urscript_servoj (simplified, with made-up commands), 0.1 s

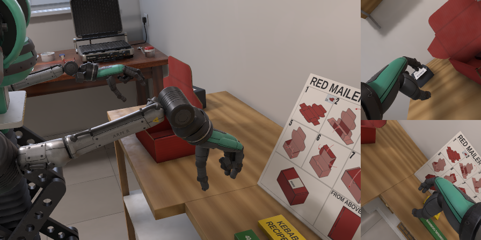R joints -2 47 14 102 63 -67 -23, 455 -413 105, 1 1 -100, 93 36 1, 58, tips 15 10 125, 24 83 125, 6 83 125, -10 40 66, -22 39 60. L joints -32 13 12 134 30 -28 -13, 407 258 123, 57 -7 -82, -81 10 -57, 73, tips 15 -3 125, 24 -91 126, 6 -91 125, -10 -40 67, -21 -39 59. Torso joints 305. Base. Camera 178 -1133 543, 25 90 -36, 95 -30 -8
right: servoj([-0.0402, 0.8173, 0.2438, 1.7729, 1.0934, -1.1717, -0.4057])
right: rq_move(102)
right: set_thumb([0.015, 0.010, 0.125])
right: set_index([0.024, 0.083, 0.125])
right: set_middle([0.006, 0.083, 0.125])
right: set_ring([-0.010, 0.040, 0.066])
right: set_little([-0.022, 0.039, 0.060])
left: servoj([-0.5668, 0.2215, 0.2045, 2.3350, 0.5298, -0.4822, -0.2344])
left: rq_move(62)
left: set_thumb([0.015, -0.003, 0.125])
left: set_index([0.024, -0.091, 0.126])
left: set_middle([0.006, -0.091, 0.125])
left: set_ring([-0.010, -0.040, 0.067])
left: set_little([-0.021, -0.039, 0.059])
set_torso([0.305])
set_base([0.000, 0.000, 0.0000])

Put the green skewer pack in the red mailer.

right: servoj([-0.0207, 0.8329, 0.2947, 1.6450, 1.0845, -1.1422, -0.4001])
right: set_middle([0.006, 0.083, 0.126])
right: set_little([-0.021, 0.039, 0.060])
left: servoj([-0.5664, 0.2207, 0.2044, 2.3352, 0.5288, -0.4833, -0.2343])
left: set_ring([-0.010, -0.040, 0.066])
